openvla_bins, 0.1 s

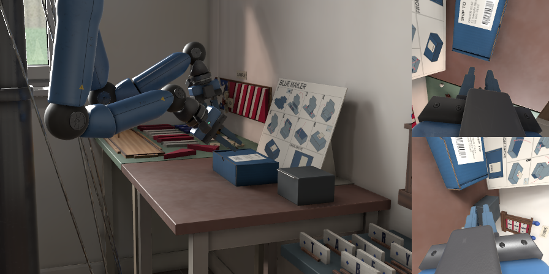R 80 20 1520, 76 55 34, 58 -82 4, 13. L 24 -57 1771, 27 95 16, -91 31 -28, 25. Base. Camera 427, 0 -98 -18

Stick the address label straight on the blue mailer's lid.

129 123 123 128 128 128 145 127 121 130 128 128 128 177 128 128 128
